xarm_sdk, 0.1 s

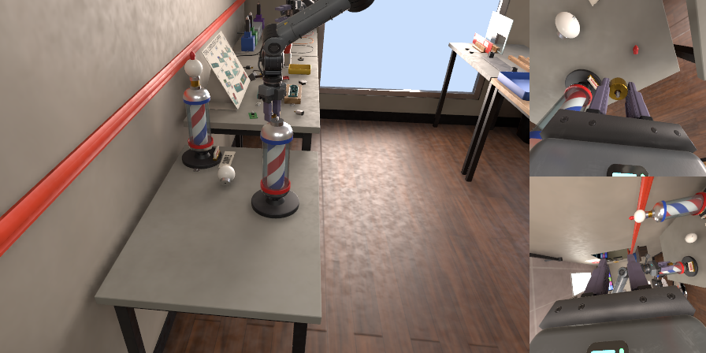R 362 61 519, 59 81 0, 0 0 -100, 34. L 352 495 245, 0 0 -100, -67 -74 0, 31. Base. Camera 251 1806 822, 8 -84 -54, -100 -10 0
right.set_servo_cartesian([361.7, 61.0, 518.6, -89.8, 0.0, -36.1])
right.set_gripper_position(309)
left.set_servo_cartesian([352.1, 495.4, 244.6, 180.0, 0.0, -42.3])
left.set_gripper_position(279)
base.move(0.0, 0.0, 0.0)

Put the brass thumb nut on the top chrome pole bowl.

right.set_servo_cartesian([361.5, 61.5, 526.0, -89.8, 0.0, -36.1])
left.set_servo_cartesian([352.2, 495.2, 252.3, 180.0, 0.0, -42.3])
left.set_gripper_position(2)
base.move(0.0, 0.1, 0.0)
